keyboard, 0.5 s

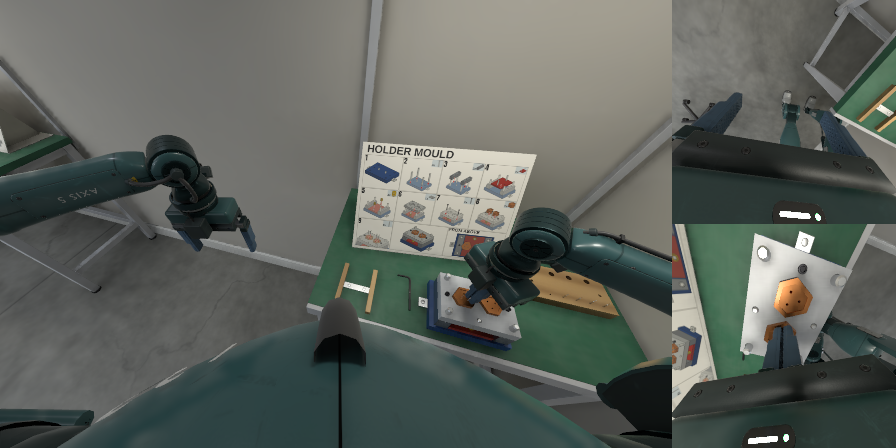R 295 459 207, 0 100 0, 24 0 -97, 2. L -243 394 295, 0 100 0, 100 0 -1, 110. Base. Camera 555, 0 74 67, 100 0 0

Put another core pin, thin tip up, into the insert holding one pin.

R> f2 z12
